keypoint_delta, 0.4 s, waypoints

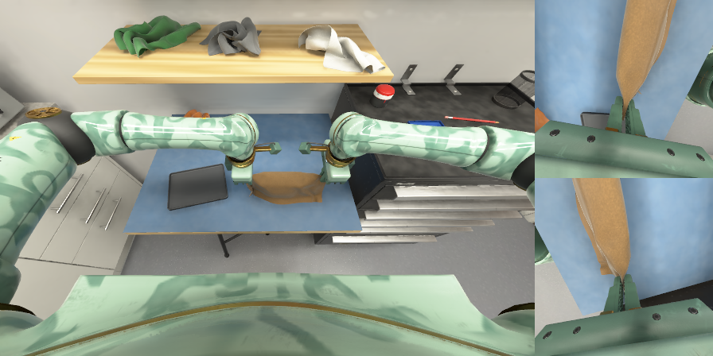R 176 469 296, 0 99 13, -1 -13 99, 5. L -62 470 294, 1 99 12, 0 12 -99, 7. Base. Head 0 58. Camera 1381, 0 85 53, 100 0 0

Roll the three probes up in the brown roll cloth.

R500496498500500498500498507 L500495498500499506500500497 B500500500
